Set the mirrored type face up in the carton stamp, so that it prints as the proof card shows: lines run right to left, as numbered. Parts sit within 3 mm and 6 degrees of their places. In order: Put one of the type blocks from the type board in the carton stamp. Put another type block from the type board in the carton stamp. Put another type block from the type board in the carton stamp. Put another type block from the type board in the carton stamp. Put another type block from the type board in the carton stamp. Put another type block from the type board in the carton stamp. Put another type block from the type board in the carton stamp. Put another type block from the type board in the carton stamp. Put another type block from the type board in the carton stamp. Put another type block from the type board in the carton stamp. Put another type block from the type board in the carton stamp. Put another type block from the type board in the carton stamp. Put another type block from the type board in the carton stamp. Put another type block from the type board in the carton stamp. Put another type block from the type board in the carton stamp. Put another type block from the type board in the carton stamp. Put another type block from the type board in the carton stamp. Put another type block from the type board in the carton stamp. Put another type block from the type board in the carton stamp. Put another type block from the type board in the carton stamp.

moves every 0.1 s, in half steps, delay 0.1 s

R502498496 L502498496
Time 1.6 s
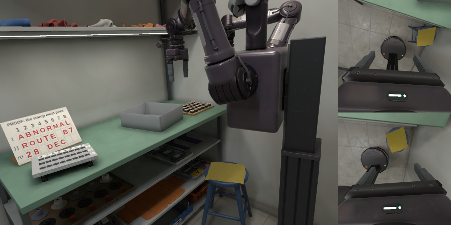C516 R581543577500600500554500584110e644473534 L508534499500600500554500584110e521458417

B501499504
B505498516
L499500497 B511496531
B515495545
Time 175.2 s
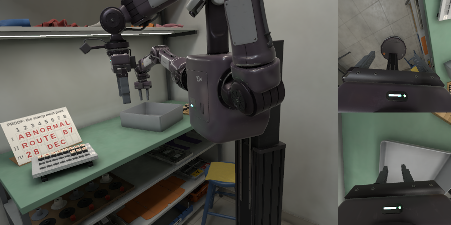C516 R461584643500600499595500467038e500506565 L463534421500600500476500597110e530458376

B486479426
B487480430
B488481435
B490483442
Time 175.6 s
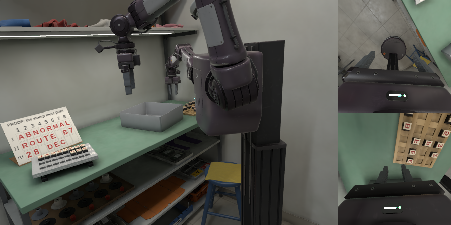C516 R512584669500600499585500447038e531506584 L464534453500600500498500600110e520458393

B491486449
L500500496 B492488457
B494490466
B496493476
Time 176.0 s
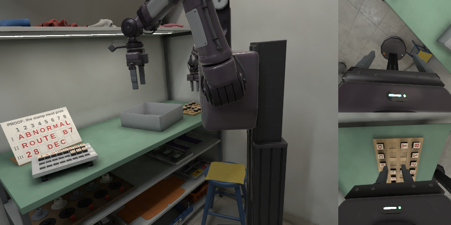C516 R548584680500600499576500435038e552506592 L469534473500600500513500599110e515458404

B498496486
hold
hold
hold
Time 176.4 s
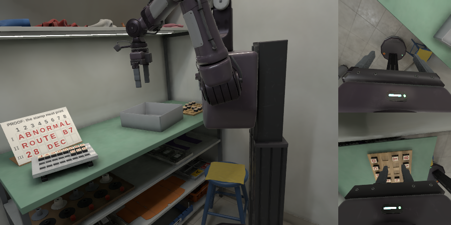C516 R557584682500600499573500432038e556506593 L470534478500600500517500599110e514458406

hold
hold
hold
hold
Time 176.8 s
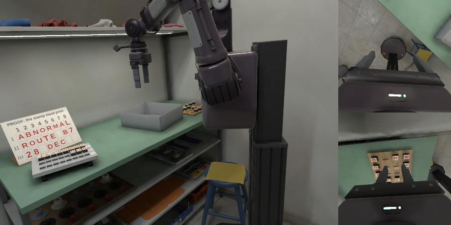C516 R557584682500600499573500432038e556507593 L470534477500600500517500599110e514458407

hold
R502520490
R503548488
R502576490
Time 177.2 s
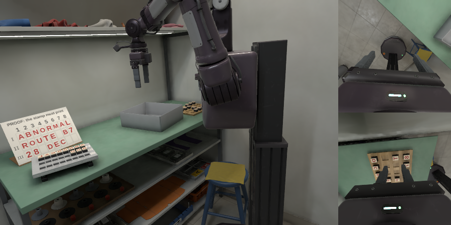C516 R557588681500600499573500432038e556508594 L470534477500600500517500599110e514458406

R501590494
R502584495503500499500
R502566496
R502544495
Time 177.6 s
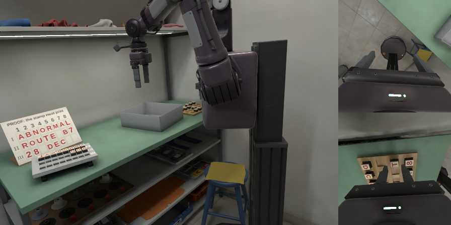C516 R557606680500600500574500432038e556517596 L470534478500600500517500599110e514458407

R502524495
R502508496
hold
hold
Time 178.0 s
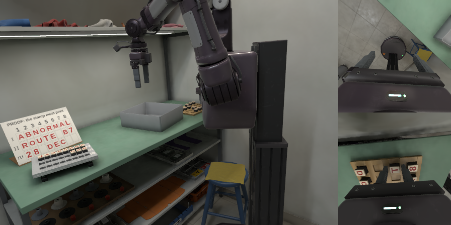C516 R557612680500600500574500432038e556520597 L470534477500600500517500599110e514458406

R502496495500500500482
hold
hold
hold
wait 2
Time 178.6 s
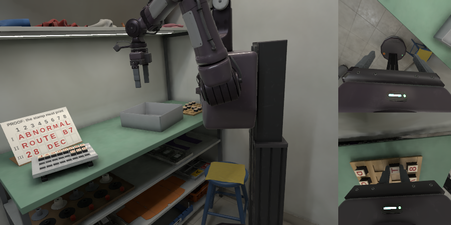C516 R557612680500600500574500432026e556520597 L470534478500600500517500599110e514458406

R501494494
R501486494500500500493
R501472494500500500504
R501454494
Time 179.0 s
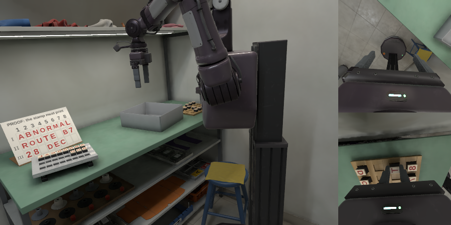C516 R557609680501600500573500432026e556518596 L470534478500600500517500599110e514458406

R499440493
R496432489
R491430487
R482432483
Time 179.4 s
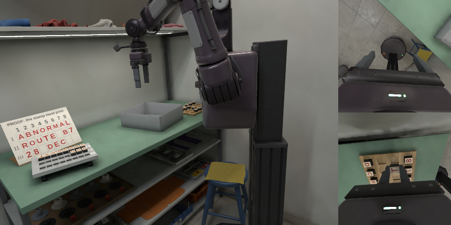C516 R556595679500600500574500432026e555507594 L470534477500600500517500599110e514458406

R473440477
R463450470
R455460464499502502500
R449470461499514502500
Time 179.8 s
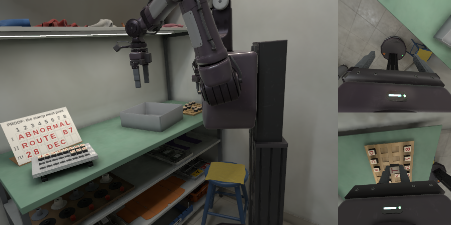C516 R547584673500600500573500432026e551495588 L470534477500600500517500599110e514458407

R447482458500526500500
R445490457500532500500
R445496457500532500500
R444498459500532500500e493482486
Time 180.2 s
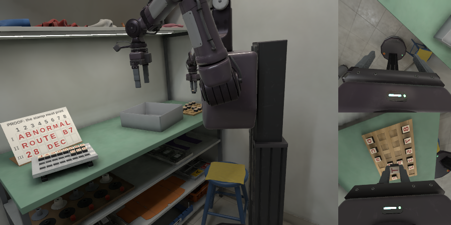C516 R535582664500600500556500417026e547487583 L470534477500600500517500599110e514458407

R447498458500532500500e494486489
R451496462499532502500
R460496468499532502500
R471496476500532500500
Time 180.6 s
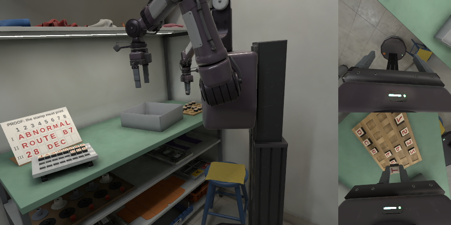C516 R524582656500600500533500406026e547483580 L470534477500600500517500599110e514458407

R483498484500530500500
R493498492500518500500
hold
hold
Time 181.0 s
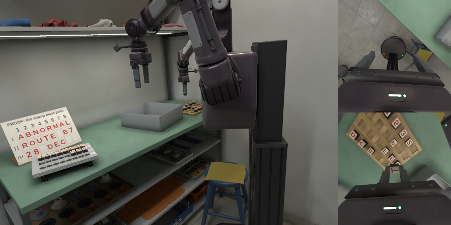C516 R521582654500600500519500402026e546483580 L470534478500600500517500599110e514458407

hold
B500501502
B501503509
B503506520
B505510531
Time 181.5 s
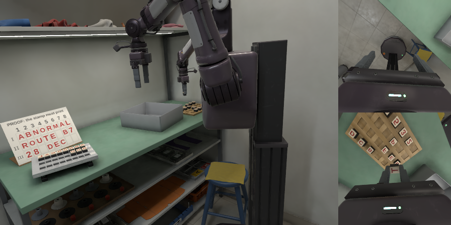C516 R517582653500600500521500402026e542483578 L470534475500600500515500599110e515458404

B506514540
B507517548
B507519556
L505498498 B508521563
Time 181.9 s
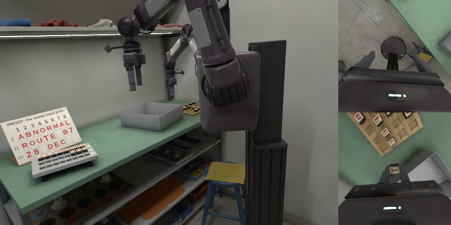C516 R488582639500600500534500406026e522483567 L465534456500600500502500600110e521458391

B508522569
B509524572
B509525575
B510526577
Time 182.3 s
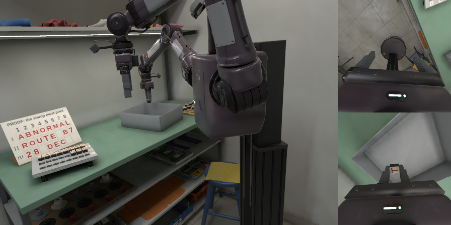C516 R447582609500600500554500416026e494483545 L464534426500600500480500598110e533458373

B510525577
B509525575
B509524572
B509523569
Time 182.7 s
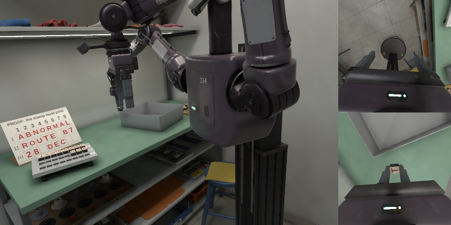C516 R407582561501600500574500433026e472483516 L471534389500600500455500589110e549458358

B508521563
B507519556
B506516548
B505513540
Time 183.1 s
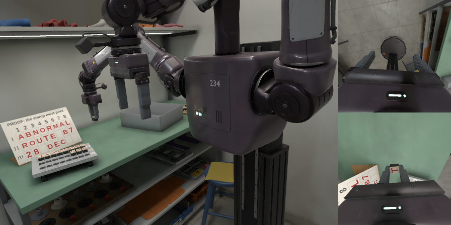C516 R387582524500600500585500447026e459483491 L482534365500600500440500580110e564458349

B504510530
B503506520
B502503510
hold
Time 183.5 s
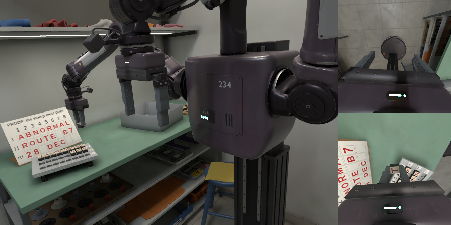C516 R382582509500600500588500453026e455483481 L487534357500600500434500575110e569458347

hold
hold
hold
hold
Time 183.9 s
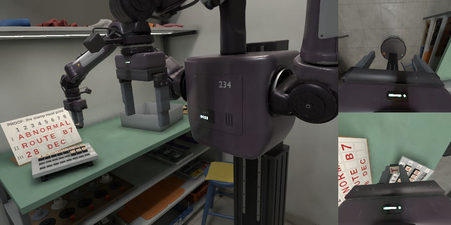C516 R382582509500600500588500453026e456483481 L486534358500600500434500575110e569458347

hold
hold
hold
R503498484500506500500
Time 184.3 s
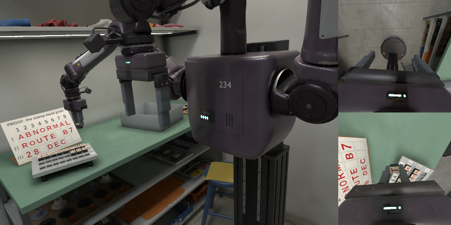C516 R382582509500600500588500453026e456483481 L486534357500600500434500575110e569458347

R501498463500514500500
R498496442500522500500
R497496424500530500500
R496502417500534500500
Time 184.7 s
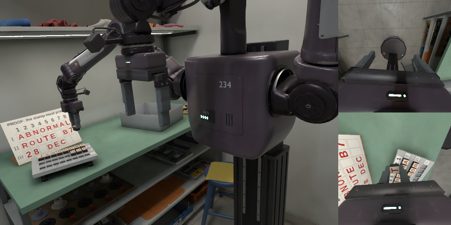C516 R381582497500600500579500439026e456481479 L487534357500600500434500575110e569458347

R497508415499534502500
R495516419499532502500
R496526423500530500500
R499540436500526500500
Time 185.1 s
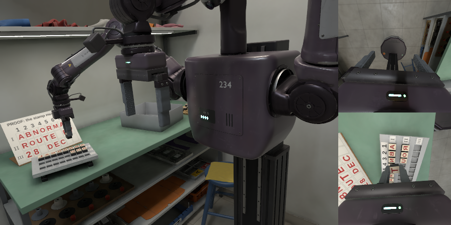C516 R379586479500600500561500421026e454482476 L487534357500600500434500575110e569458347

R500550452499518502500
R501542474499510502500
R502528490
hold
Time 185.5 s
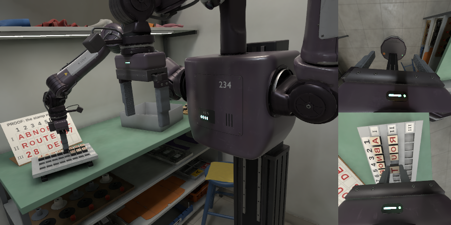C516 R379596472500600500554500416026e450487476 L486534357500600500434500575110e569458347

R504500500
hold
hold
R502512501
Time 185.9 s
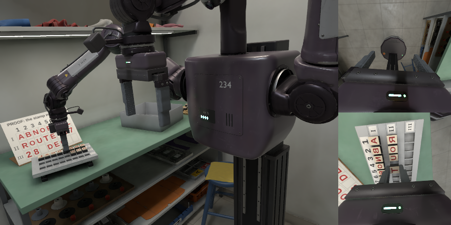C516 R379596472500600500554500416026e450487477 L487534357500600500434500575110e569458347

R504526502
R504528502
R502522501
R503516499
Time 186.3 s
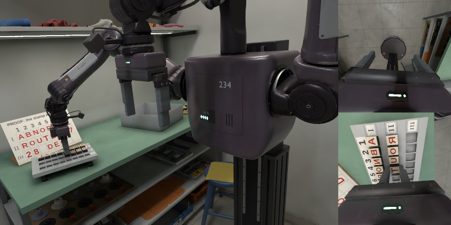C516 R379602472500600500554500416026e448490477 L486534358500600500434500575110e569458347

R504512500500500500512
hold
R502500501
hold
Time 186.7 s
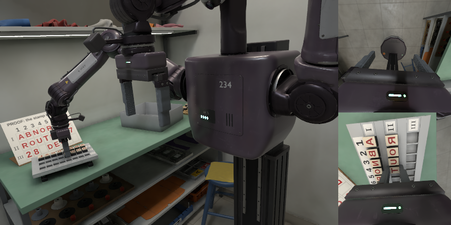C516 R379604472500600500554500416032e447491477 L487534357500600500434500575110e569458347

hold
hold
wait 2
R503488499
R503476499
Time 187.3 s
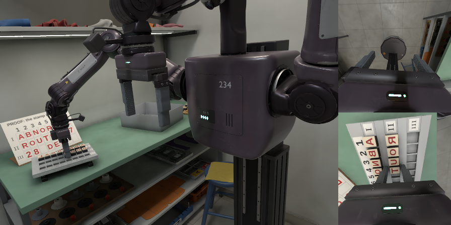C516 R379604472500600500554500416038e447491477 L487534357500600500434500575110e569458347

R503460503
R505450509
R505446518
R505448533
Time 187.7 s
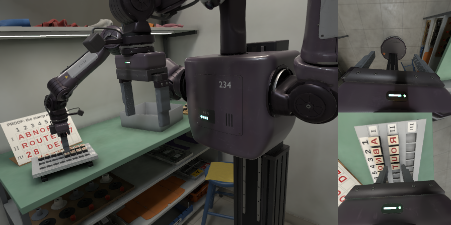C516 R379595473500600500554500416038e451486477 L486534357500600500434500575110e569458347

R503456546
R506464553
R508474559
R505482562500498500500
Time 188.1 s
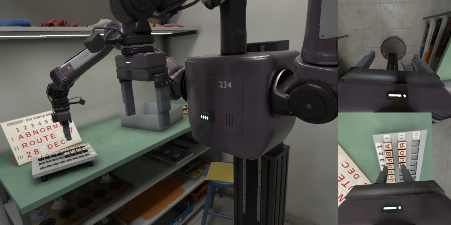C516 R380586484500600500554500416038e455483480 L486534357500600500434500575110e569458347

R504488563500486500500
R507492562500472500500
R508494563502466501500
R508496565502466501500
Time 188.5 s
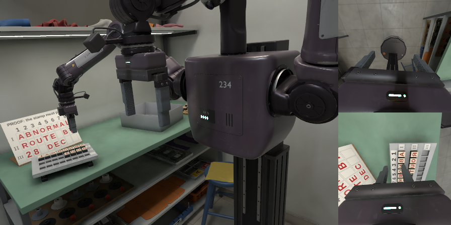C516 R380584498500600500566500425038e455483481 L486534357500600500434500575110e569458347

R506496564500466500500
R506498564500466500500
R506498564500466500500
R507498562500466500500
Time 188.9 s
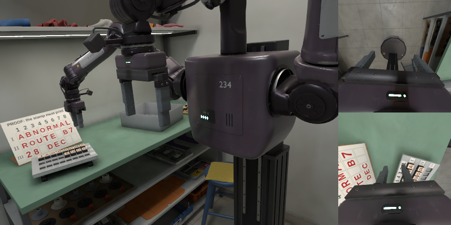C516 R381584513500600500583500445038e454486484 L486534357500600500434500575110e569458347

R507498562500466500500
R507498561502466501500
R506498553502466501500
R506496545499466502500
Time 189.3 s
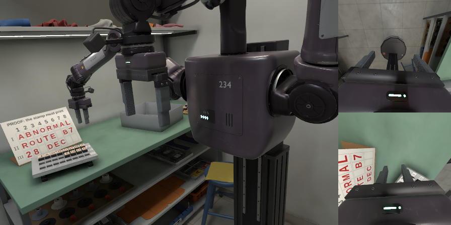C516 R382584526500600500595500469038e453490486 L486534358500600500434500575110e569458347

R506498531499466502500
R502498519500468500500
R503498508500482500500
hold
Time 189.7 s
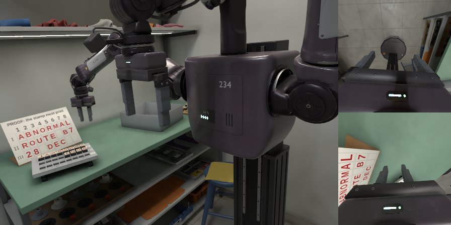C516 R382584533500600500600500493038e452492488 L487534358500600500434500575110e569458347

hold
R504496500
hold
B498498494
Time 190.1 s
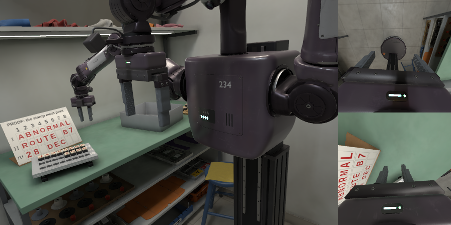C516 R382584533500600500600500493038e452492488 L487534357500600500434500575110e569458347

B494496482
B490493470
R505500504500500500500 B487490459
B484488449
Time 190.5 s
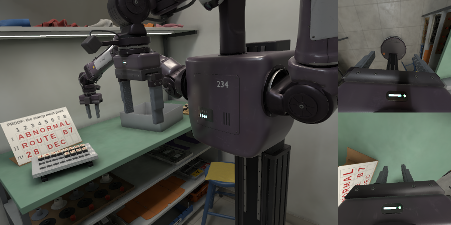C516 R393584552500600500599500485038e459492501 L482534368500600500441500581110e564458351

B481487440
B479485434
B477484430
B476484427
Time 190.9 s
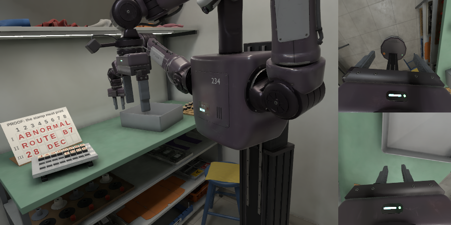C516 R431584598500600500593500462038e481492529 L476534399500600500461500592110e553458361

R504498500 B475484425
B476484427
B478484431
B480486437
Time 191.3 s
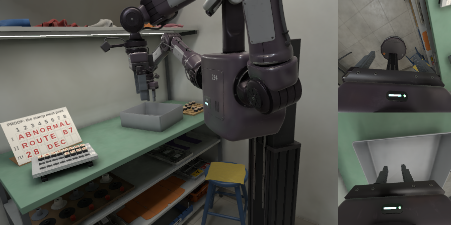C516 R473584630500600500583500445038e511492556 L477534426500600500480500598110e544458375

B482488443
B485490453
B488491463
B492494475
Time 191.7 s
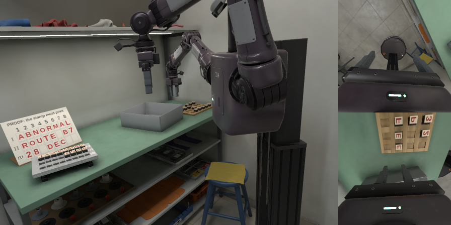C516 R507584648500600500574500433038e534492569 L481534446500600500495500600110e539458386

B496497487
hold
hold
hold
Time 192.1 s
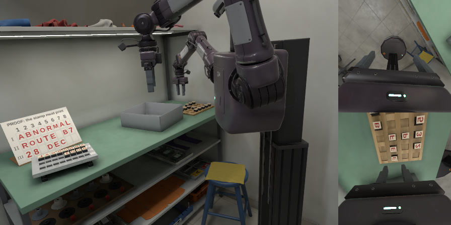C516 R512584650500600500573500431038e538492571 L481534449500600500497500600110e539458388

hold
hold
hold
hold
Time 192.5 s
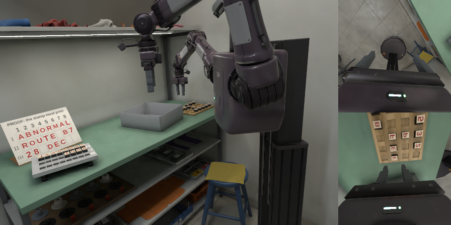C516 R513584651500600500573500431038e538492571 L482534449500600500497500600110e539458388

hold
R500520496
R498548495500498500500
R498576495
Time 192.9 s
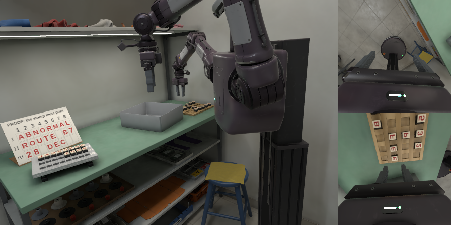C516 R512589650500600500573500432038e537494572 L482534449500600500497500600110e539458388

R499592497
R501584498
R503564497
R503544497
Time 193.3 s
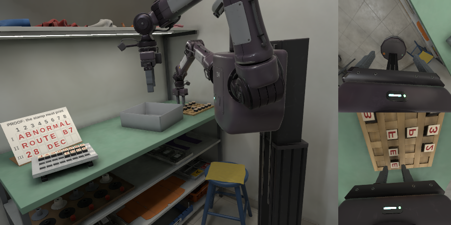C516 R512608650500600500573500432038e536504576 L482534449500600500497500600110e539458388

R503526497
R502510496
hold
hold
